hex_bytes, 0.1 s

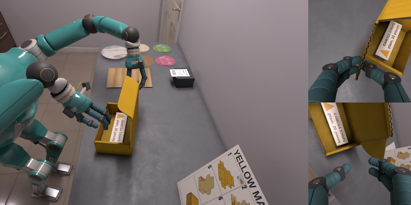R -146 504 400, 51 86 2, 83 -49 -25, 35, tips 0 -26 145, 12 26 146, -12 26 147. L -35 569 692, 17 89 -43, -92 -2 -39, 0, tips 0 9 145, 12 -3 145, -12 -9 146. Base. Camera 1537, 5 69 72, 100 -8 0

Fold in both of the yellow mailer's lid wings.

78889987F8E286589DB8B800800800800800800800800800800800800800800800FFF800800800800800800800800800800800800
